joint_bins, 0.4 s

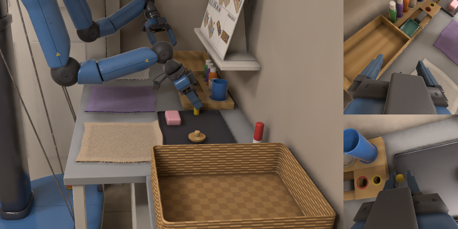R joints -7 7 100 -4 -71 7, 599 -165 50, 58 1 -82, 0 -100 -1, 33. L joints 33 14 101 45 -109 -73, 520 323 127, 36 -56 -74, -84 -54 0, 94. Torso joints 649. Base. Camera 361 -1495 624, 10 90 -42, 99 -9 4

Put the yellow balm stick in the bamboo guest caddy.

128 128 127 128 129 128 80 128 128 128 128 128 128 255 128 128 128 128
